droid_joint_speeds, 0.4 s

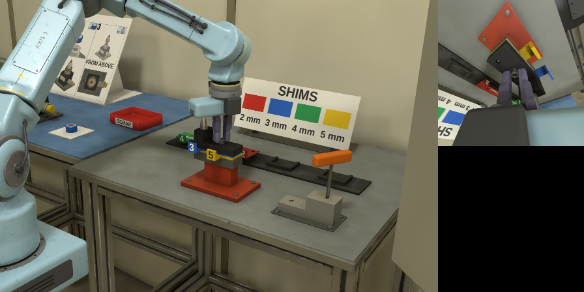R joints -18 44 -71 105 24 79 25, 480 -224 121, 0 1 -100, -89 46 0, 12. Torso joints 473. Base. Camera -461 -858 522, 77 53 -35, 57 -82 2

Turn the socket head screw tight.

[-0.11, 0.47, -0.57, 0.02, 0.22, 0.59, 1.57, 0.99, -0.001, 0.000, 0.000, 0.000]
